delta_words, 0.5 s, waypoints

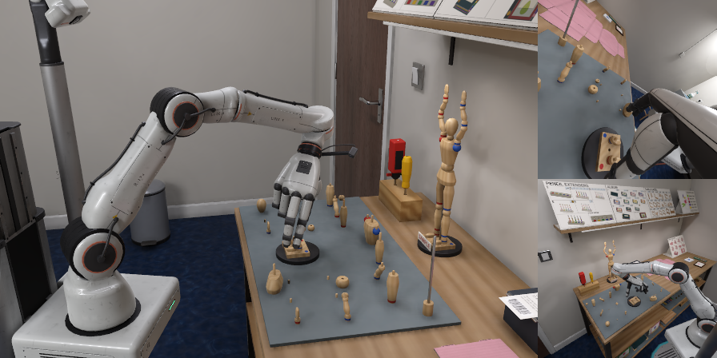R 62 599 1211, -18 98 0, -26 -5 -96, 136, tips 22 -15 175, 34 147 178, 9 148 178, -14 57 94, -30 55 84. Camera 697, -1 35 94, 100 3 0

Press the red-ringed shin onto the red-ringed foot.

R right 4 up 5 away 6 ccw 3 close 18t500515501i500489500m500489500r500500500l501500500
